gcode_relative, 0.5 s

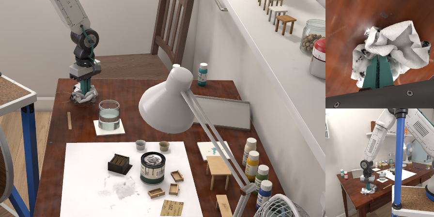R 366 460 14, 0 0 -100, 0 -100 0, 3. Camera 1640 -709 940, -53 69 -49, 77 64 6

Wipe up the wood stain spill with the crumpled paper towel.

G91 G1 X25.6 Y-51.8 Z0.0 A0.0 B0.0 C0.0 S3.3
